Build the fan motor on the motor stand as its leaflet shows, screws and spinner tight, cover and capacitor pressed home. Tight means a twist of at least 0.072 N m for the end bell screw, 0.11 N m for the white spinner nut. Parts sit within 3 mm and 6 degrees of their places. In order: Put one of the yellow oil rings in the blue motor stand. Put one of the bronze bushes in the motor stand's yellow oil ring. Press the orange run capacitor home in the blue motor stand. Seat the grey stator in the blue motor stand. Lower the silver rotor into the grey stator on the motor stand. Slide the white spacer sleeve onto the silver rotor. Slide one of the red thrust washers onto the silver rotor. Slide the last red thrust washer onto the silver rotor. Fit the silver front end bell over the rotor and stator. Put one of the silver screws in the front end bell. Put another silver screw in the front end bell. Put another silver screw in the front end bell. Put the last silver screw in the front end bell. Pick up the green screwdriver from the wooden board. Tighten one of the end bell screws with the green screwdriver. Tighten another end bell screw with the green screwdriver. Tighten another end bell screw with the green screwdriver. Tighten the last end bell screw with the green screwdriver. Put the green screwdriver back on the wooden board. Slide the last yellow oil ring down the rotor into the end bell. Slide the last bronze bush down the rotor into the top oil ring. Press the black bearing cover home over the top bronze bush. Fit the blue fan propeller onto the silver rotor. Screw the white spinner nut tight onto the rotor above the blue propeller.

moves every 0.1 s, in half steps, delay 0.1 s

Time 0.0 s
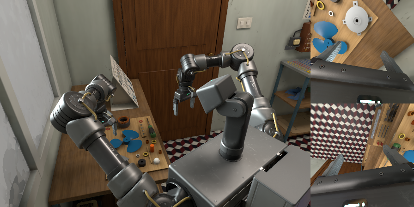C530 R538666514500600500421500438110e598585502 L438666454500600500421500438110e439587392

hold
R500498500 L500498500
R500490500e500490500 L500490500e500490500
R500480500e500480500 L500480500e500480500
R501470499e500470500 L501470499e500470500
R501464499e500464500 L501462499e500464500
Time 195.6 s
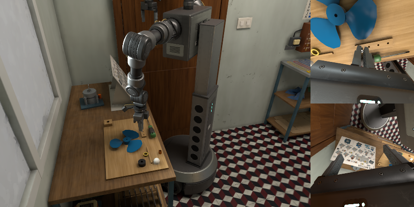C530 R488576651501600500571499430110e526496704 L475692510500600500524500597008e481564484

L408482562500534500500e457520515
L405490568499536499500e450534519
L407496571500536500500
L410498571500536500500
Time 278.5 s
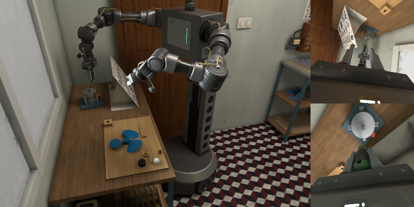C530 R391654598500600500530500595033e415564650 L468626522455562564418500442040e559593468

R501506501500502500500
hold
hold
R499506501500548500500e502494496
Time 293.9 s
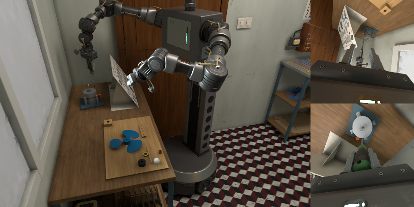C530 R387644615500600500405500531033e416551664 L468626522455562564418500442040e559594468

R489516521500384500500e498512515
R492516515500382500500e497518511
R495516510500384500500e498508504
R498516504500384500500e500498494
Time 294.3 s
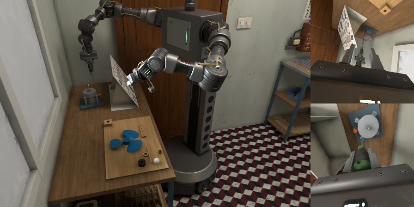C530 R385648618500600500412500452033e416554666 L468626522455562564418500442040e559594468

R499514501500390500500e502488487
R500508500500428500500e502490490
Re500498497
R500500500500494500500
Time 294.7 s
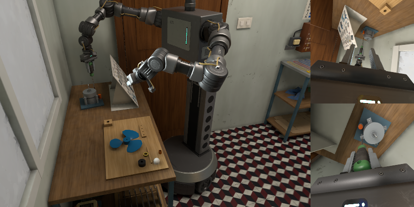C530 R385650618500600500448500414033e416552664 L468626522455562564418500442040e559594468

hold
hold
hold
R503502500500518500500
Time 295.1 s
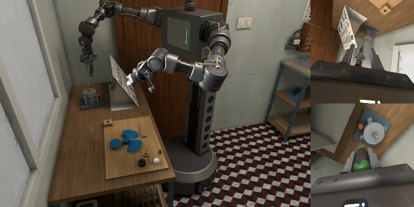C530 R384650618500600500449500414033e416552664 L468626522455562564418500442040e559594468

R503506500500532500500
R501510501500528500500
R499508501
R500506500
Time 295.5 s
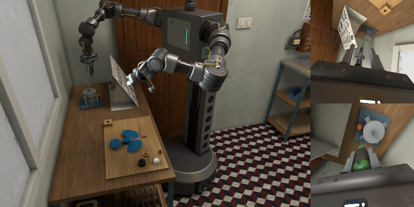C530 R385652619500600500435500424033e415554665 L468626522455562564418500442040e559594468

R501506499500508500500
R503508500500548500500e495528510
R501506501500594500500
R503506503499620499500
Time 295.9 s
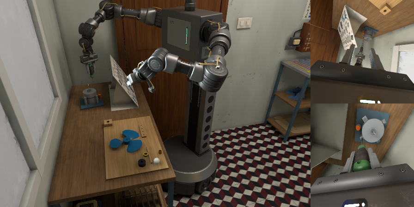C530 R385652618499600501415500448033e415558666 L468626522455562564418500442040e559594468

R503506503499628499500e498518510
R503508500499630499500
R503506500500630500500
R504506499500628500500e498514504
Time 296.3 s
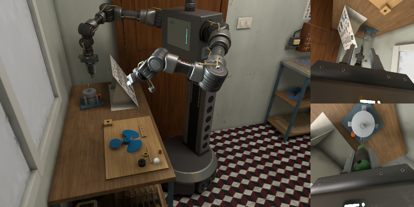C530 R385653619500600500406500533033e414562667 L468626522455562564418500442040e559594468

R501506499499628499500e500502503
R501506499499628499500
R501506499499628499500e499508499
R500506497500628500500e500498500
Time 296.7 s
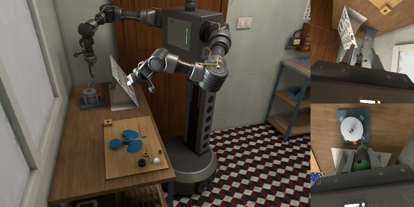C530 R386653618500600500467500594033e414563668 L468626522455562564418500442040e559593468

R500506497499628499500
R500506497500628500500e500502497
R500506497500628500500
R499506499499626499500e500498497
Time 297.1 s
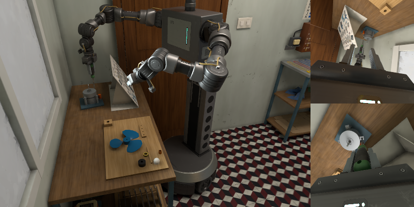C530 R386653618499600501562500578033e414563667 L468626522455562564418500442040e559594468

R497506500499628499500
R497506500499628499500e500498497
R497506500500628500500
R497506500500628500500e500496497
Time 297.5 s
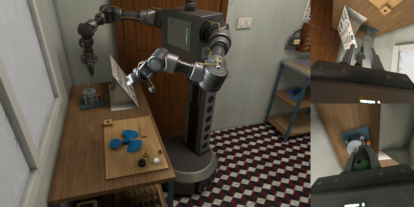C530 R385653618500600500599500512033e414563667 L468626522455562564418500442040e559594468

R497506500500628500500
R499506501500628500500e500500500
R499506501500626500500e500502500
R497506503499628499500e500500500
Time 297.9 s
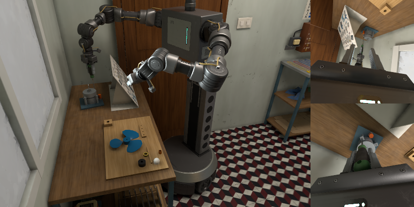C530 R385653618500600500572501431033e414563666 L468626522455562564418500442040e559594468

R497506503499620499500e500502503
R500506503500578500500
R501504501500532500500
hold
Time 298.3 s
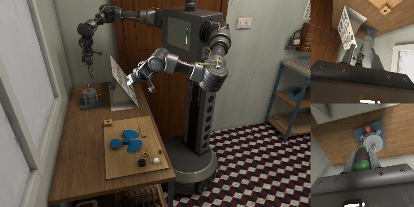C530 R385653618500600500523500403033e414563667 L468626522455562564418500442040e559594468

hold
hold
R501494499500450500500
R500484497500400500500
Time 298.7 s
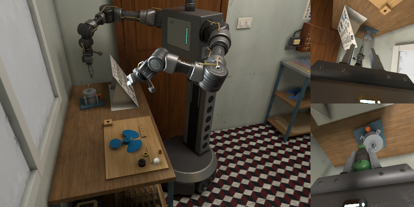C530 R385653618500600500533500406033e414562667 L468626522455562564418500442040e559594468

R500486497500374500500e503470489
R501496499501374499500e504472486
R504502499500374500500
R503502497500372500500
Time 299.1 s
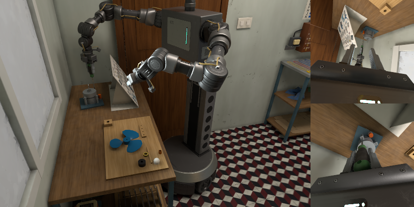C530 R385651617500600500594500465033e415557665 L468626522455562564418500442040e559593468

R503502500500372500500e501492499
R501498501500374500500e500502503
R501498501500374500500
R501500501500372500500e500502503
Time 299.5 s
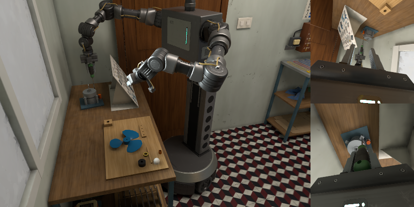C530 R385651618500600500586499551033e415557665 L468626522455562564418500442040e559594468

R503498500499370501500
R503500503499374501500e500502508
R500498503500374500500
R501500504500372500500e500502503
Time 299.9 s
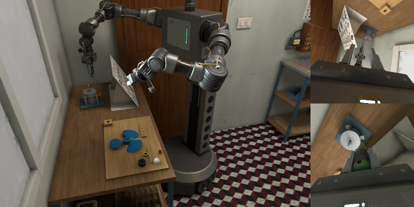C530 R386652618500600500515500599033e415556666 L468626522455562564418500442040e559593468

R500498503500370500500
R501500501500372500500e500504506
R499498501500372500500e499508501
R500500503500372500500
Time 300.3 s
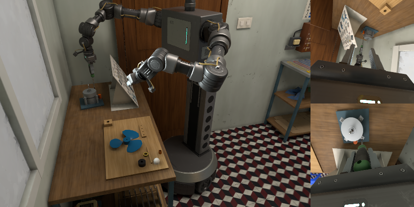C530 R385651618500600500424500565033e415557666 L468626522455562564418500442040e559594468

R499500501500374500500e500500503
R497498500500374500500
R499500501500374500500e500500500
R499500499500370500500e500502500
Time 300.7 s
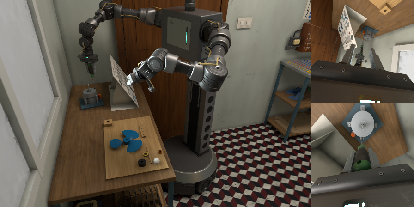C530 R385651619500600500402500482033e415556666 L468626522455562564418500442040e559593468

R499504499500370500500
R497508500500388500500
R499508501500472500500
R501508501500562500500
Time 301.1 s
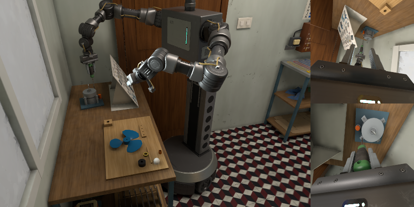C530 R385652618500600500425500434033e415556665 L468626522455562564418500442040e559593468

R503508500500616500500
R501508501499628499500
R501506501499630499500e498518510
R503506500499628499500
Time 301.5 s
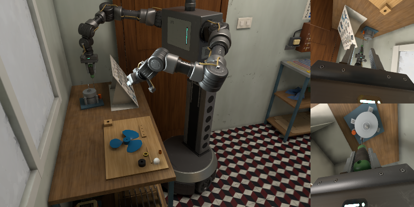C530 R385653619500600500401500512033e414560667 L468626522455562564418500442040e559594468

R504506499500628500500
R504506499500630500500e498516507
R501506499500630500500e500502503
R501506499499630499500
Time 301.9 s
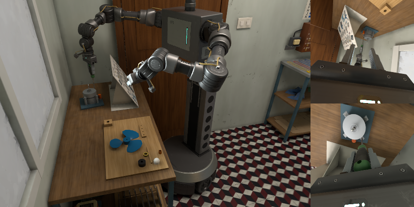C530 R386653618500600500447500585033e414562667 L468626522455562564418500442040e559594468

R500506497499630499500e500500497
R500506497500628500500
R500506497500628500500e500498497
R500506497500630500500
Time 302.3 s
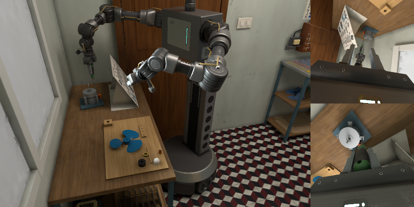C530 R386653618500600501532500595033e414562667 L468626522455562564418500442040e559594468

R499506499499630499500e500500500
R499506499499630499500
R499506499499628499500e500498500
R499506499500630500500
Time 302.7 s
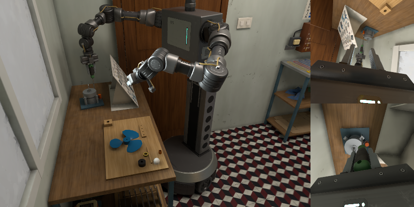C530 R385653618500600500594500534033e414563667 L468626522455562564418500442040e559594468

R499506499500630500500e500496497
R497506500500630500500
R497506500499628499500e500502500
R497506503499630499500e500504503
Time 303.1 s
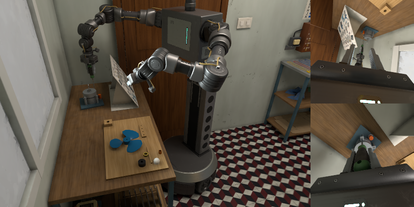C530 R385653618500600500579500439033e414563666 L468626522455562564418500442040e559594468

R499506501499628501500
R499506501500622500500
R499506501500580500500
hold
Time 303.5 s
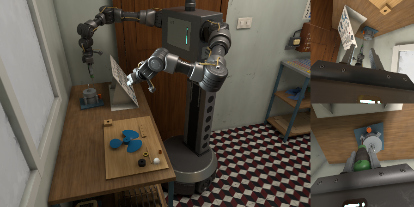C530 R384653618500600501526501403033e414565667 L468626522455562564418500442040e559594468

R501506501499508501500
hold
hold
hold
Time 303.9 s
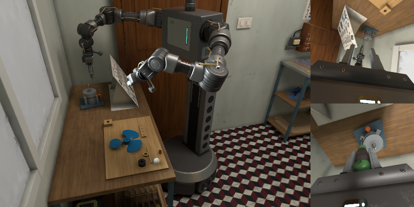C530 R385653618499600500522500403033e414565668 L468626522455562564418500442040e559594468

R499494499499450499500e503468494
R500484497499402499500
R500486497500374500500
R504496499501372501500
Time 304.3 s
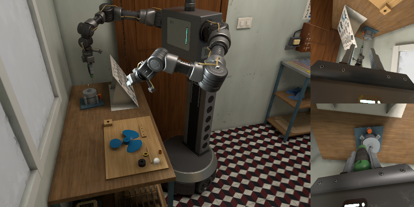C530 R385651618500600500569500428033e415560667 L468626522455562564418500442040e559594468

R504502499501372501500
R503502500500372500500
R500500500500372500500
R501500501500374500500e500496497
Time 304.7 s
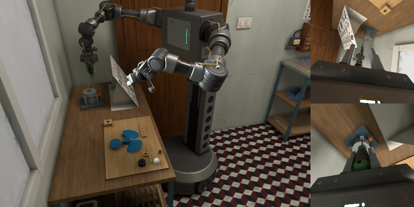C530 R385652618500600500600500510033e415557665 L468626522455562564418500442040e559594468

R503500500500374500500
R504500502500372500500e500502503
R501498501500370500500
R500498503500372500500e500502503
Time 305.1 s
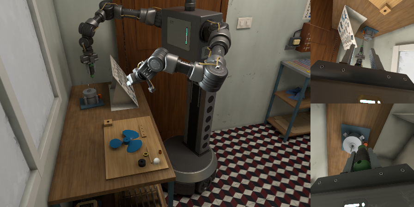C530 R386652618500600500556500583033e415557665 L468626522455562564418500442040e559594468

R501498501500372500500
R503500503500372500500e500502506
R500498503499372501500
R500500503500372500500e500502506
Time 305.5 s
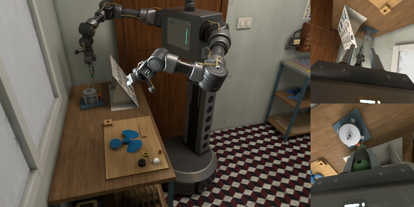C530 R385652618500600500460500592033e415556666 L468626522455562564418500442040e559594468

R500500503500372500500e500504506
R499500501500372500500
R499498501500372500500e500502503
R499498501500372500500
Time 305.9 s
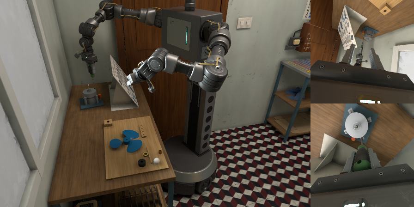C530 R385652618500600500403500526033e415556666 L468626522455562564418500442040e559594468

R499500501500372500500e499506501
R497500500500372500500
R497504500500372500500e499508499
R499508499500388500500
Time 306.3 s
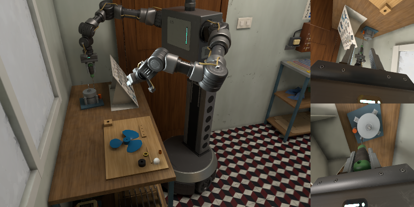C530 R385652618500600500413500450033e415557666 L468626522455562564418500442040e559593468

R500510500500472500500
R503508500500562500500
R501508501500616500500
R501508501499628499500e498518510
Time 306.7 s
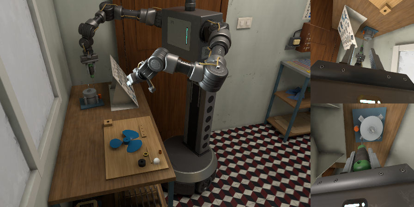C530 R385653618499600501405499468033e415560666 L468626522455562564418500442040e559594468

R501506501499630499500
R503506500500628500500
R504506499500630500500e499512501
R503506497500630500500
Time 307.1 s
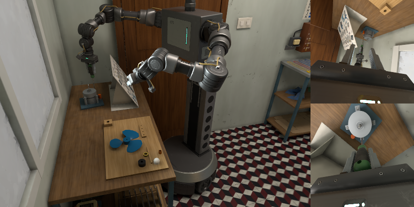C530 R385653619500600501415500553033e414562667 L468626522455562564418500442040e559594468

R503506497499630499500e500502503
R501506499499628499500e500502500
R500506497499628499500e500500500
R500506497500630500500e500502500
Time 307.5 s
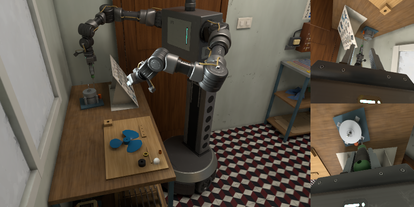C530 R386653618500600500488500599033e414563667 L468626522455562564418500442040e559594468

R500506497500630500500e500500497
R500506497500630500500e500502500
R497506497500630500500
R497506497500630500500e499506499
